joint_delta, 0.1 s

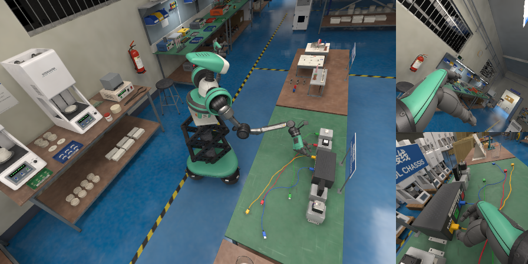R joints 38 17 26 82 -42 -80 121, 529 -654 61, 55 -50 -67, -72 -69 -7, 12, tips 14 30 123, 15 68 125, 6 44 64, -10 42 58, -22 41 52. L joints 38 24 20 141 -53 -85 83, 382 528 465, 70 71 -7, 64 -66 -39, 96, tips 15 12 123, 21 -106 124, 4 -106 125, -13 -107 122, -28 -104 102. Torso joints 151. Base. Camera -220 -1324 1170, 7 73 -68, 95 -26 -18

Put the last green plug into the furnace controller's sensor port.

R431492518629567503407506t500495501i500502500m500499507r500499505l501499504 L500500500501501500500500 B500500500
